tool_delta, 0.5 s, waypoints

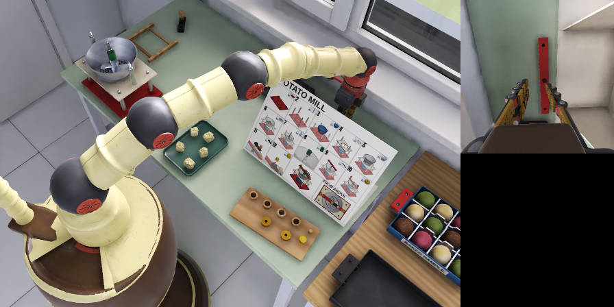R 363 1166 855, -1 100 0, -68 -1 -73, 41. Base. Camera 1254, 0 85 53, 100 0 0

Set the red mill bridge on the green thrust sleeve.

R496523553500500500500 B500500500
